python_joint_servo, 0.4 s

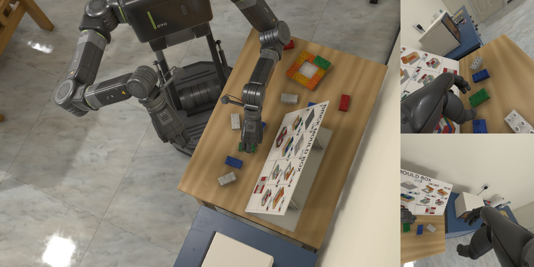R joints 96 28 -62 96 69 -96 46, 511 -82 447, 0 0 -100, 97 26 0, 54, tips 15 12 124, 23 81 125, 6 81 125, -10 40 66, -22 39 59. L joints 23 24 -30 104 27 -74 10, 475 131 70, -1 0 -100, -91 42 1, 44, tips 15 -17 124, 24 -76 125, 6 -76 125, -10 -40 66, -22 -39 59. Torso joints 353. Base. Camera 1061 42 1801, -36 -4 -93, 27 95 -15
right.servo_j([1.674, 0.494, -1.088, 1.667, 1.196, -1.671, 0.806])
right.gripper.move(0.054)
right.move_thumb(0.015, 0.012, 0.124)
right.move_index(0.023, 0.081, 0.125)
right.move_middle(0.006, 0.081, 0.125)
right.move_ring(-0.010, 0.040, 0.066)
right.move_little(-0.022, 0.039, 0.059)
left.servo_j([0.397, 0.418, -0.527, 1.814, 0.469, -1.288, 0.174])
left.gripper.move(0.044)
left.move_thumb(0.015, -0.017, 0.124)
left.move_index(0.024, -0.076, 0.125)
left.move_middle(0.006, -0.076, 0.125)
left.move_ring(-0.010, -0.040, 0.066)
left.move_little(-0.022, -0.039, 0.059)
torso.move(0.353)
base.move(0.000, 0.000, 0.000)

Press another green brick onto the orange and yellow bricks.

right.servo_j([1.673, 0.496, -1.087, 1.669, 1.197, -1.671, 0.807])
right.move_index(0.024, 0.082, 0.125)
right.move_little(-0.022, 0.040, 0.059)
left.servo_j([0.392, 0.379, -0.549, 1.749, 0.423, -1.231, 0.182])
left.move_little(-0.021, -0.039, 0.059)
